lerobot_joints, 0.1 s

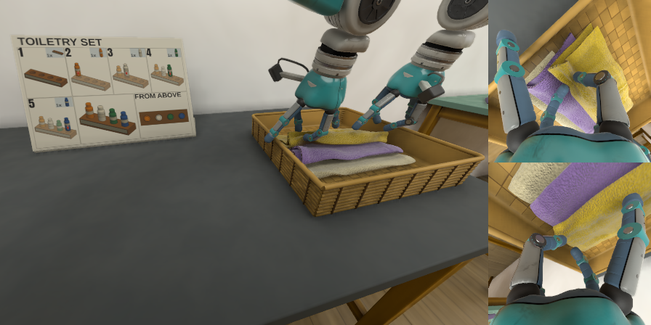R joints 79 49 -76 72 88 -67 10, 616 -240 69, 23 13 -96, 83 49 27, 13, tips 0 -15 121, 86 0 116, 0 12 120, -90 0 114. L joints 99 4 -92 54 -92 76 103, 534 -51 63, 24 12 -96, 81 52 27, 15, tips 0 17 122, 87 0 116, 0 -12 120, -88 0 115. Torso joints 395. Base. Head 10 32. Camera 166 16 208, 83 15 -53, 17 -98 0
{"right_j1.pos": 79.5, "right_j2.pos": 49.0, "right_j3.pos": -76.4, "right_j4.pos": 72.4, "right_j5.pos": 87.6, "right_j6.pos": -66.9, "right_j7.pos": 9.5, "right_grip.pos": 10, "right_thumb_x.pos": 0.0, "right_thumb_y.pos": -15.0, "right_thumb_z.pos": 121.1, "right_index_x.pos": 86.4, "right_index_y.pos": 0.0, "right_index_z.pos": 115.6, "right_middle_x.pos": 0.0, "right_middle_y.pos": 11.6, "right_middle_z.pos": 119.7, "right_ring_x.pos": -90.0, "right_ring_y.pos": 0.0, "right_ring_z.pos": 113.8, "left_j1.pos": 99.2, "left_j2.pos": 4.4, "left_j3.pos": -92.4, "left_j4.pos": 54.1, "left_j5.pos": -91.7, "left_j6.pos": 76.5, "left_j7.pos": 103.3, "left_grip.pos": 12, "left_thumb_x.pos": 0.0, "left_thumb_y.pos": 16.6, "left_thumb_z.pos": 121.7, "left_index_x.pos": 87.2, "left_index_y.pos": 0.0, "left_index_z.pos": 115.7, "left_middle_x.pos": 0.0, "left_middle_y.pos": -11.6, "left_middle_z.pos": 119.7, "left_ring_x.pos": -88.0, "left_ring_y.pos": 0.0, "left_ring_z.pos": 115.3, "t1.pos": 395.4, "forward.pos": 0.0, "left.pos": 0.0, "turn_left.pos": 0.0, "pan.pos": 10.0, "tilt.pos": 32.1}

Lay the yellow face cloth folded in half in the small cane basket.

{"right_j1.pos": 79.5, "right_j2.pos": 48.8, "right_j3.pos": -76.5, "right_j4.pos": 72.5, "right_j5.pos": 87.6, "right_j6.pos": -66.9, "right_j7.pos": 9.6, "right_grip.pos": 30, "right_thumb_x.pos": 0.0, "right_thumb_y.pos": -26.1, "right_thumb_z.pos": 122.9, "right_index_x.pos": 93.6, "right_index_y.pos": 0.0, "right_index_z.pos": 109.8, "right_middle_x.pos": 0.0, "right_middle_y.pos": 26.4, "right_middle_z.pos": 123.0, "right_ring_x.pos": -96.5, "right_ring_y.pos": 0.0, "right_ring_z.pos": 108.1, "left_j1.pos": 99.2, "left_j2.pos": 4.5, "left_j3.pos": -92.5, "left_j4.pos": 54.1, "left_j5.pos": -91.7, "left_j6.pos": 76.3, "left_j7.pos": 103.3, "left_grip.pos": 34, "left_thumb_x.pos": 0.0, "left_thumb_y.pos": 27.1, "left_thumb_z.pos": 123.0, "left_index_x.pos": 95.4, "left_index_y.pos": 0.0, "left_index_z.pos": 108.9, "left_middle_x.pos": 0.0, "left_middle_y.pos": -28.5, "left_middle_z.pos": 123.2, "left_ring_x.pos": -94.2, "left_ring_y.pos": 0.0, "left_ring_z.pos": 110.5, "t1.pos": 395.4, "forward.pos": 0.0, "left.pos": 0.0, "turn_left.pos": 0.0, "pan.pos": 10.0, "tilt.pos": 32.1}
